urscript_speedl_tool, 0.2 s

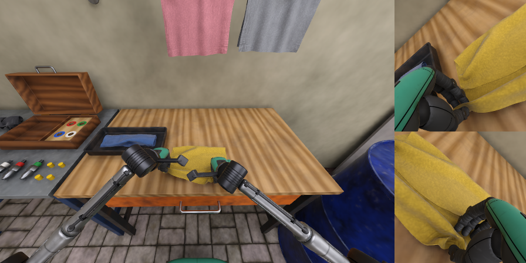R 73 497 286, 0 100 3, -1 -3 100, 22, tips 16 31 123, 21 68 125, 4 69 125, -13 70 122, -27 72 109. L -125 458 297, 0 100 -1, 0 -1 -100, 0, tips 16 -42 123, 22 -57 125, 4 -56 125, -13 -52 122, -27 -54 109. Base. Head 0 34. Camera 1311, 0 66 75, 100 0 0

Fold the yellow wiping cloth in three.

speedl(in_tool([0.000, 0.016, 0.000, 0.00, 0.00, 0.00]), a=5) # right
rq_move(181) # right
set_thumb([-0.001, 0.008, 0.000]) # right
set_index([0.000, -0.003, 0.001]) # right
set_middle([0.000, -0.010, 0.000]) # right
set_ring([0.000, -0.015, 0.000]) # right
set_little([-0.001, -0.010, 0.000]) # right
speedl(in_tool([0.000, 0.000, 0.000, 0.00, 0.00, 0.00]), a=5) # left
rq_move(255) # left
set_thumb([0.000, 0.000, 0.000]) # left
set_index([0.000, 0.000, 0.000]) # left
set_middle([0.000, 0.000, 0.000]) # left
set_ring([0.000, 0.000, 0.000]) # left
set_little([0.000, 0.000, 0.000]) # left
set_base([0.000, 0.000, 0.00])
set_head([0.00, 0.00])
